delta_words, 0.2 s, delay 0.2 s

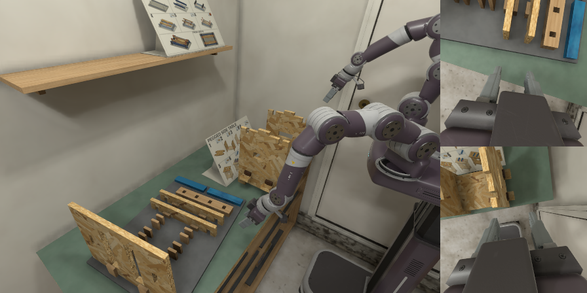R 566 398 1142, -32 92 25, 61 -1 79, 56. L 101 727 624, -47 84 25, 47 0 88, 45. Base. Camera 1678, 0 52 85, 100 0 0

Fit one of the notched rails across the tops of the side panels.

R right 1 up 1 near 1 tipaway 0 L right 1 up 1 near 1 tipaway 0 B556499499
